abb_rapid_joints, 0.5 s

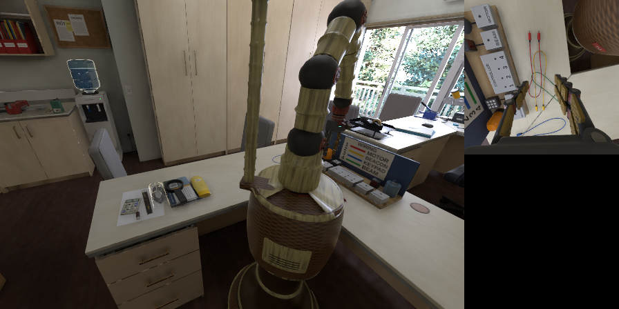R joints 20 -1 35 109 -1 41 -55, 422 -150 234, -7 1 -100, -58 81 5, 61. Torso joints 253. Base. Camera -677 31 712, 83 30 -46, 35 -94 1
MoveAbsJ [20.4,-1.0,35.3,109.1,-1.5,40.5,-55.2], vmax, fine, tool0;
g_MoveTo 60.7;
Set_torso [252.8];
Set_base [0.0,0.0,0.0];

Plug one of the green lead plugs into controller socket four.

MoveAbsJ [2.6,4.6,38.3,105.8,-0.6,33.2,-61.0], vmax, fine, tool0;
g_MoveTo 29.9;
Set_base [0.1,0.0,0.0];
